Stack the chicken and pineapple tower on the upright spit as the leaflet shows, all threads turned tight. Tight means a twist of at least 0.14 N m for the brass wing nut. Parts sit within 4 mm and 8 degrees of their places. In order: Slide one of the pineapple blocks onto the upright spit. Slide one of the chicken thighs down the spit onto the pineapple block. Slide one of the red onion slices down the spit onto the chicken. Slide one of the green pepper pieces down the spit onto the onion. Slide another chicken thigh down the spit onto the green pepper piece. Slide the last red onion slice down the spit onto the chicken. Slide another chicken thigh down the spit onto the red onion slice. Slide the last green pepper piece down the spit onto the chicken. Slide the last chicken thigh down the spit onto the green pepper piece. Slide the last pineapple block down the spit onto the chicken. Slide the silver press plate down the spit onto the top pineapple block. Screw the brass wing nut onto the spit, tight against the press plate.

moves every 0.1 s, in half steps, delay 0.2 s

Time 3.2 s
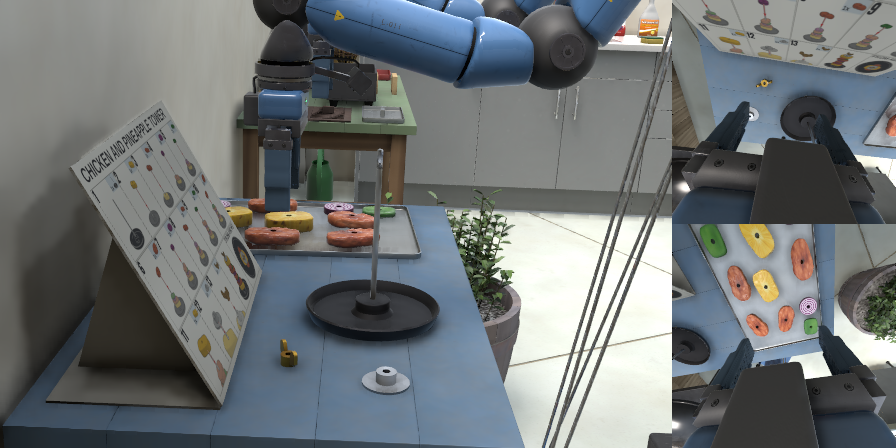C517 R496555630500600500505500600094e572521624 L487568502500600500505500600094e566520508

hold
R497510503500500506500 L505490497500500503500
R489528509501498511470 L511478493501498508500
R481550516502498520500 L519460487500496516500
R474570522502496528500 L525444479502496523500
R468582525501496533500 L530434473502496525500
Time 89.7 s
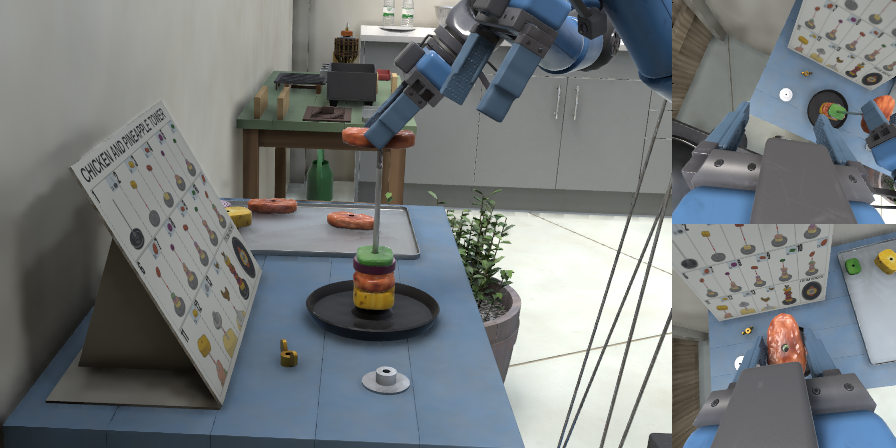C517 R514553526436576502503500600055e597524589 L537534476455588489476500597094e618533509

hold
R500500500
R500504500
R500506500
R502508501
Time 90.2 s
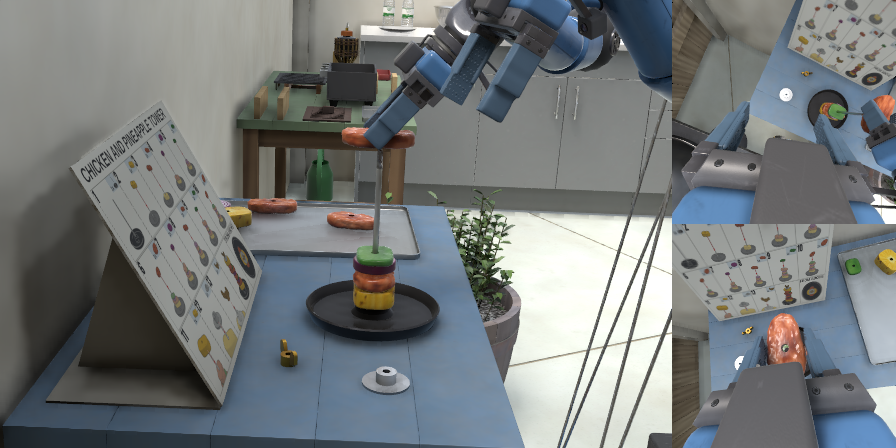C517 R514553526436576502503500600055e597524589 L536534476455589489476500597094e618533509

R502506501
R500506500
R500508500
R500508500
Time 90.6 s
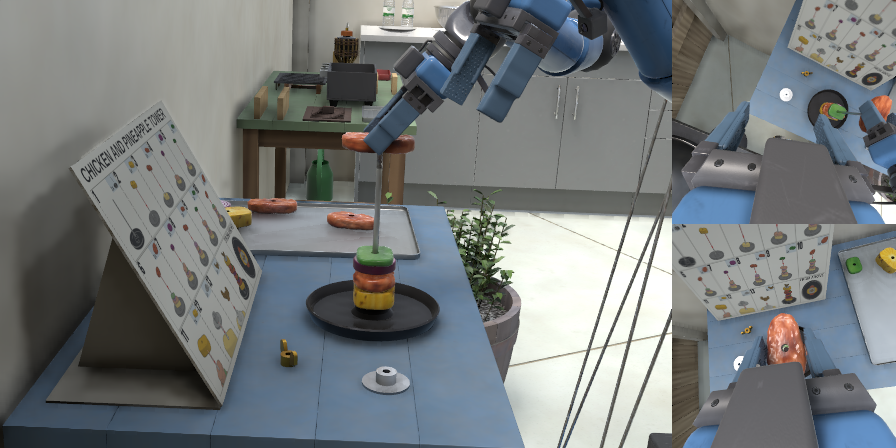C517 R514555526436576502503500600055e597524589 L536534476455588489476500597094e618533509

R500508500
R502510501
R502510501
R500510500
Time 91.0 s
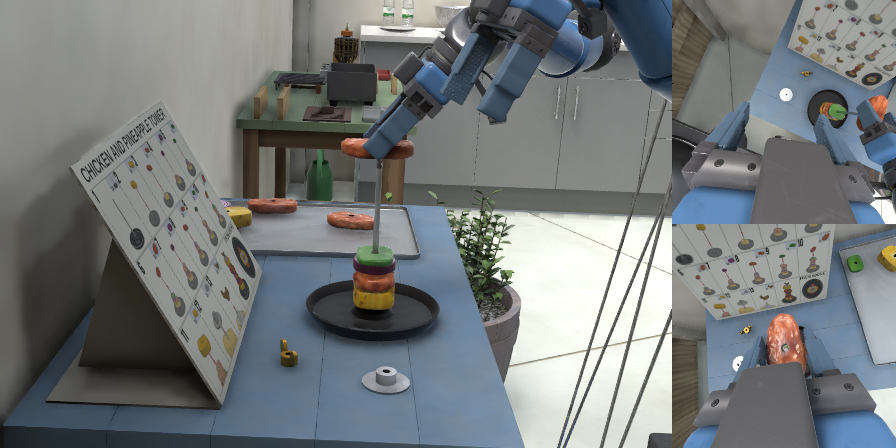C517 R514557526436576502503500600055e598525589 L537534476455588489476500597094e618533509

R501510498
R500510500
R500508500
R502508501
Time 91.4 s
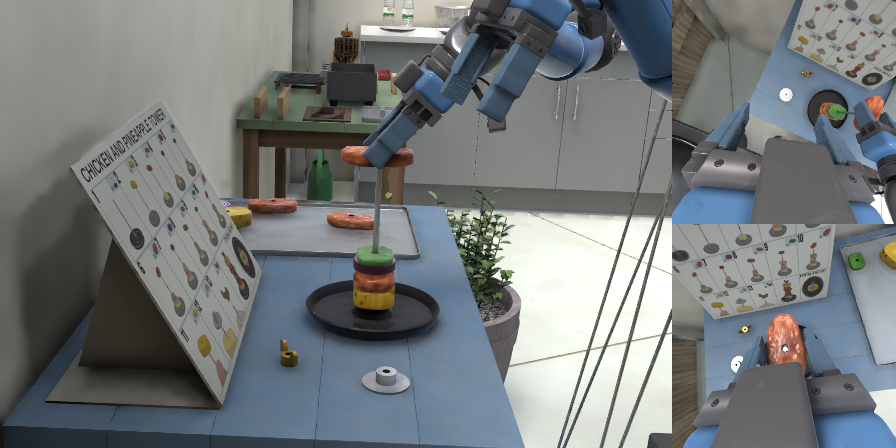C517 R514560526436576502503500600055e598525589 L536534476455589489476500597094e618533509

R502508501
hold
hold
hold
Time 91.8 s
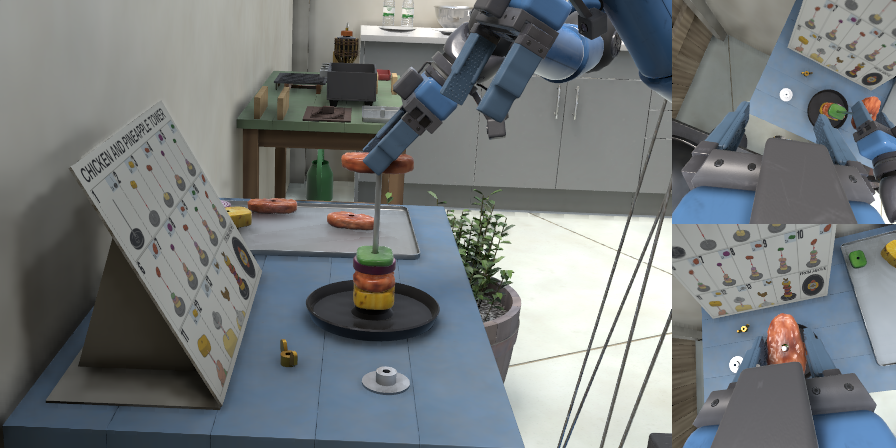C517 R514561526436576502503500600055e598525590 L536534476455589489476500597094e618533509

R501518498
R501542498
R500566500
R500582500
R502584501
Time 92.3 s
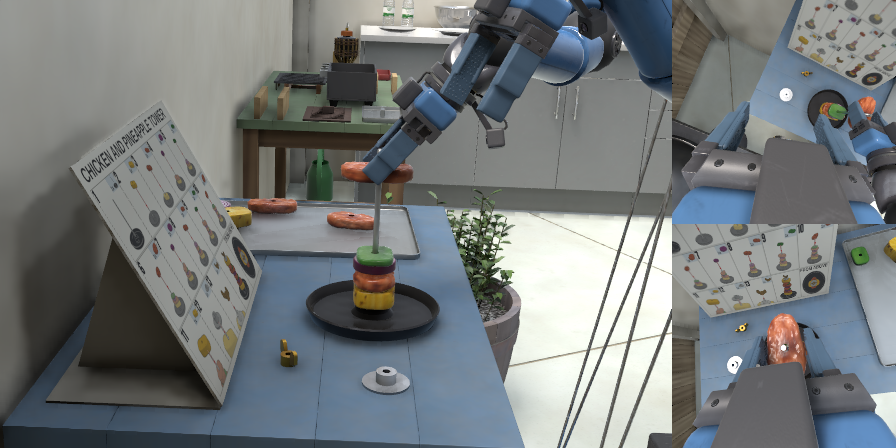C517 R514568526436576502503500600055e598525590 L537534476455588489476500597094e618533509

R502578501
R500560500
R503540500
R503518500
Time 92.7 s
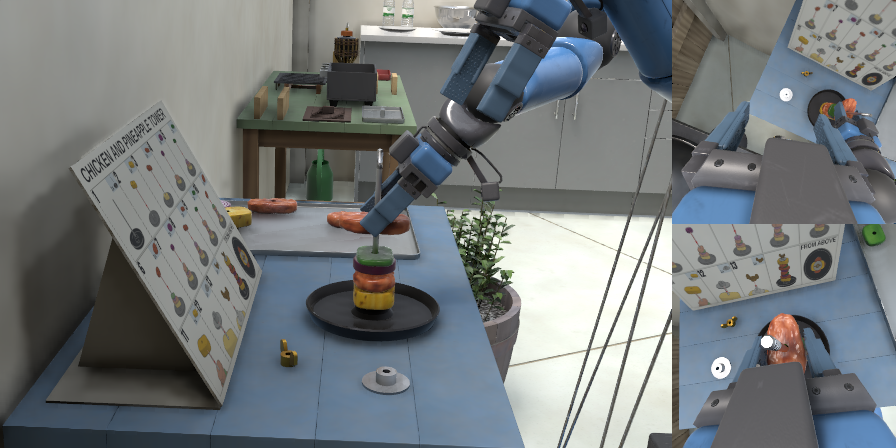C517 R514586526436576502503500600055e597524588 L536534476455589489476500597094e618533509

R500506500501500498516
hold
hold
hold
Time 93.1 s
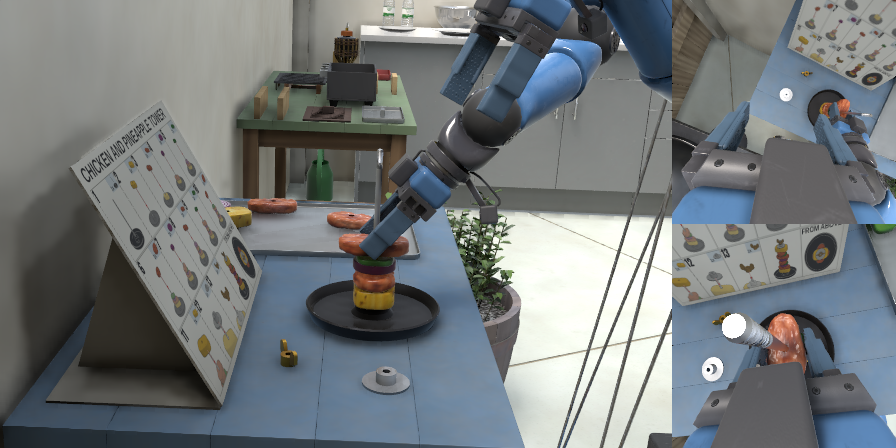C517 R514590526436577502503499600055e596523587 L537534476455588489476500597094e618533509

hold
hold
hold
hold
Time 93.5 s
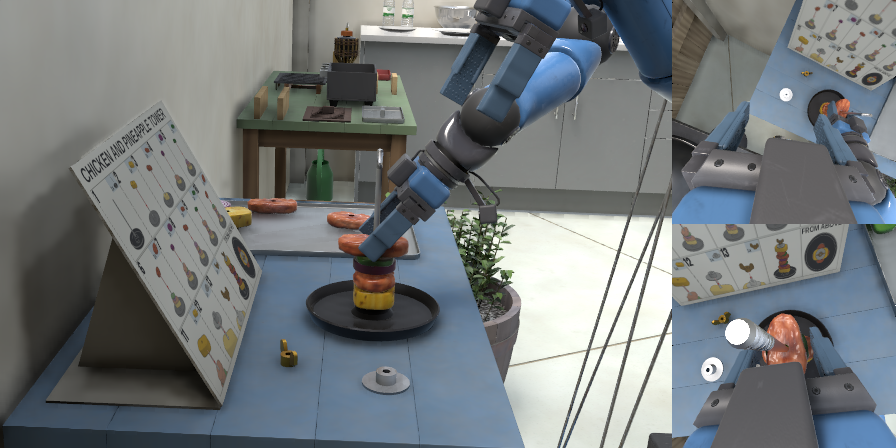C517 R514590526436577502503499600071e596523587 L537534476455588489476500597094e618533509

R514484499
R527468499
R536456504
R542448515
R536446541498502499500
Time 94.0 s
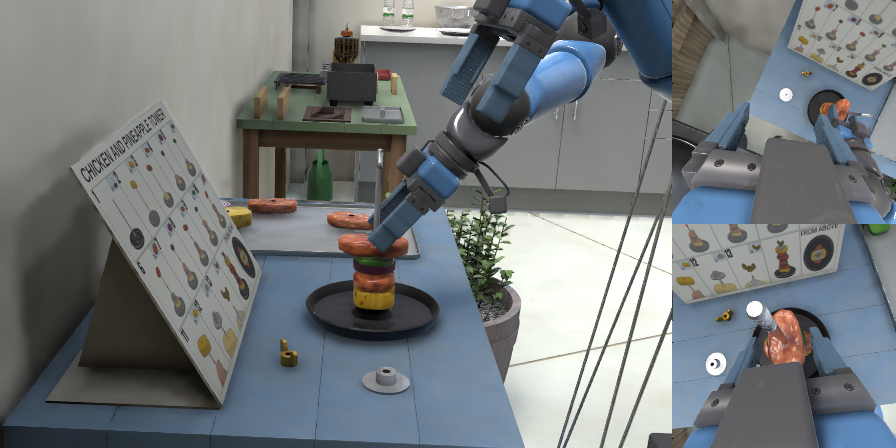C517 R519584526436577502503499600071e600526591 L536534475455589489476500597094e618533509

R524448567498504499495
R502460588500506500500
R483474598501508498500
R468484601501508498500
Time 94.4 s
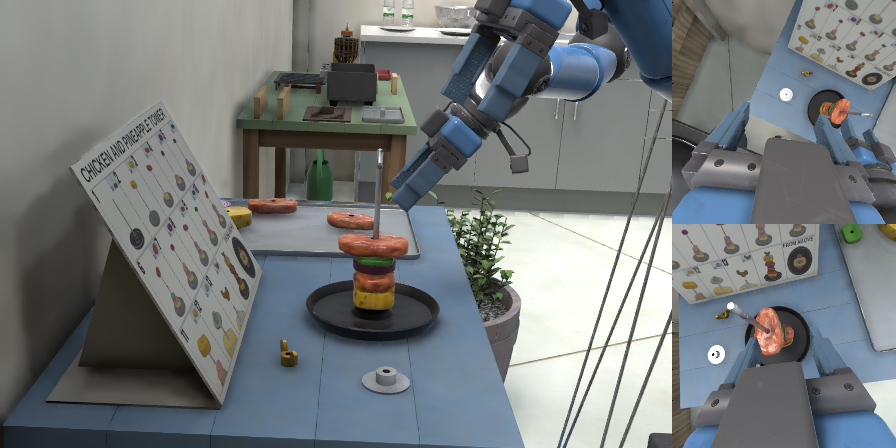C517 R524573539437577503505500600069e607532602 L537534476455588489476500597094e618533509

R460488594500508500500
R454492592500508500500
R448494590501508498500
R444494589501508498500
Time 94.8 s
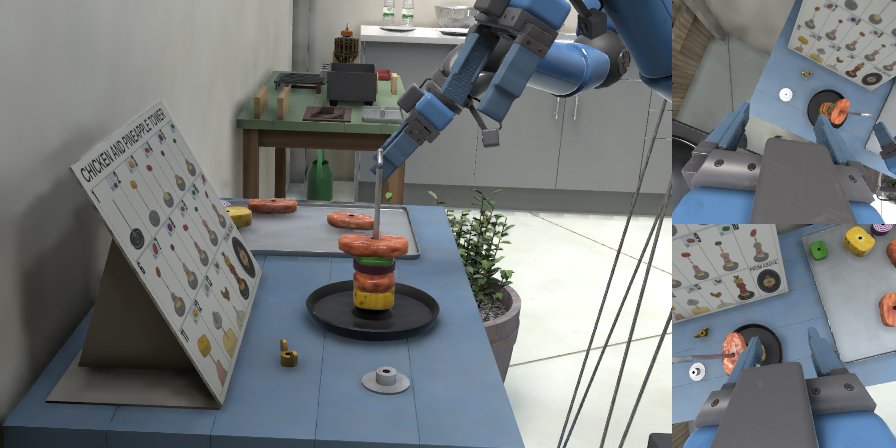C517 R515570560438578506511501599066e609534611 L536534476455588489476500597094e618533509

R442494584500508500500
R440496583500508500500
R439498582501508498500
R436498582501508498500
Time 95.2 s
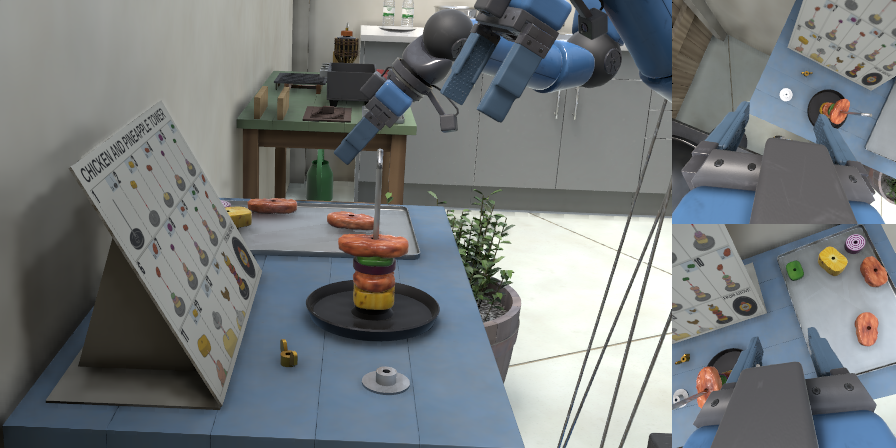C517 R503569579439579510517500599066e606534614 L537534476455588489476500597094e618533509

R435496581500508500500
R434496578500508500500
R433496577500506500500
R433496577501506498500
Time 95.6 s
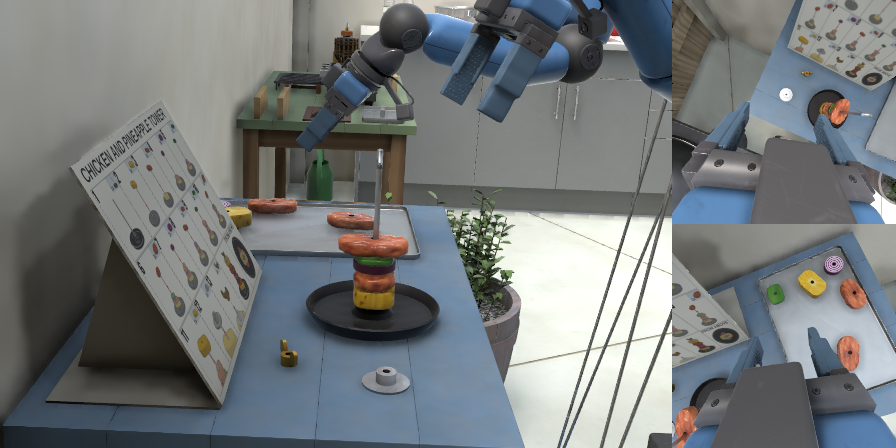C517 R488569597440579513522500597066e598532616 L537534476455588489476500597094e618533509

R433496577501508498500
R431496575500508500500
R433496574498508499500
R434494575498508499500
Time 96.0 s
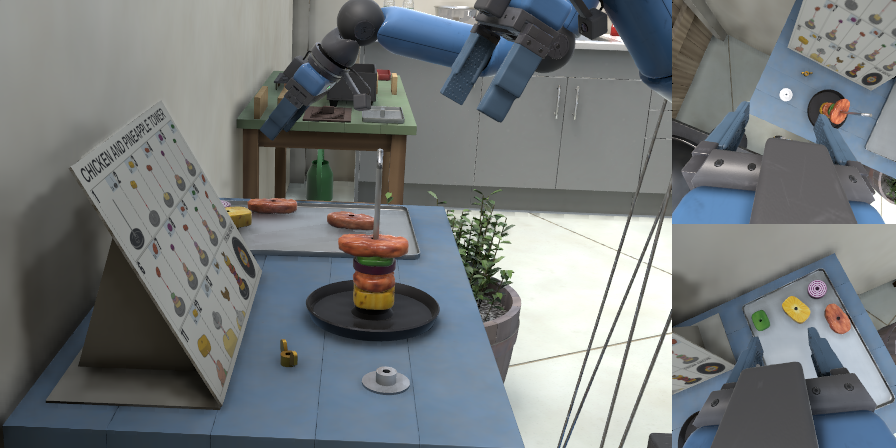C517 R473568614442580517527500596066e585527618 L536534476455588489476500597094e618533509

R433492577500506500500
R434492578501506498500
R437492575500508497500
R442490572
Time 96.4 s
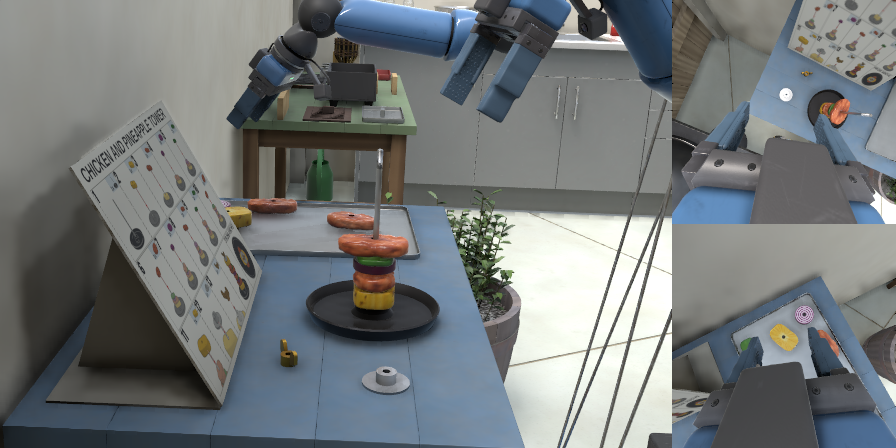C517 R458567630444580519532500595066e570519623 L536534476455588489476500597094e618533509

R453490565500506500500
R468492551
R479492532500502500500
R491496514500502500500
